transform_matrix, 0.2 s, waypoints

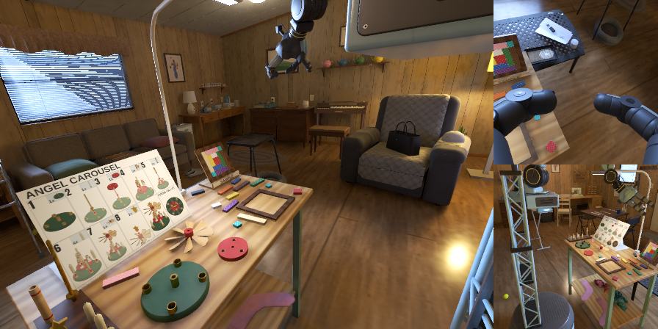R 622 -384 515, 62 -41 -67, -39 -90 19, 40, tips 0 -33 158, 30 125 157, 0 30 160, -30 125 157. Base. Camera 91 484 493, 62 -71 -35, -77 -64 -7
matrix: 0.682 -0.395 0.616 0.622 -0.147 -0.898 -0.414 -0.384 0.717 0.192 -0.670 0.515; gripper: 0.040; thumb: 0.000 -0.033 0.158; index: 0.030 0.125 0.157; middle: 0.000 0.030 0.160; ring: -0.030 0.125 0.157
base: 0.000 0.000 0.000

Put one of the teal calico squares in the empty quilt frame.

matrix: 0.681 -0.396 0.616 0.623 -0.147 -0.898 -0.415 -0.384 0.717 0.192 -0.670 0.501; gripper: 0.039; thumb: 0.000 -0.032 0.158
